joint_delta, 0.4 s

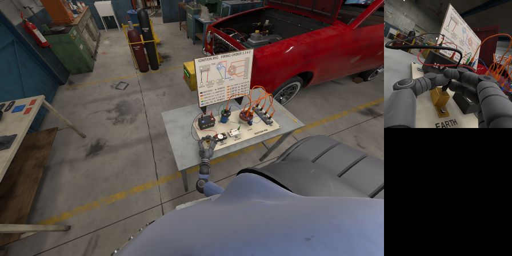R joints -18 18 -28 101 67 8 80, 575 -387 893, 83 -55 13, -55 -73 41, 0, tips 0 -10 159, 15 0 157, -15 12 161. Torso joints 914. Base. Camera 118 -37 1723, 56 -26 -79, -43 -90 0

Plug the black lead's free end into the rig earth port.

R504501495484505502513500t500515489i500492495m500483491 T499
